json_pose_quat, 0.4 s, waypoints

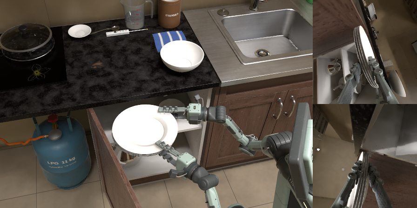R 484 -507 846, 93 -35 -7, -10 -4 -99, 20. L 542 -325 847, 50 -86 -14, -6 -19 98, 23. Camera 760 478 1952, -17 -68 -72, -97 24 1
{"right": {"position": [0.484, -0.507, 0.846], "rotation": [0.366, -0.438, 0.587, -0.573], "gripper": 0.020}, "left": {"position": [0.542, -0.325, 0.847], "rotation": [0.619, 0.741, 0.139, 0.218], "gripper": 0.023}}

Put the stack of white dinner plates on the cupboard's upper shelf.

{"right": {"position": [0.483, -0.507, 0.761], "rotation": [0.376, -0.426, 0.588, -0.575], "gripper": 0.000}, "left": {"position": [0.539, -0.324, 0.762], "rotation": [0.631, 0.732, 0.122, 0.228], "gripper": 0.000}}
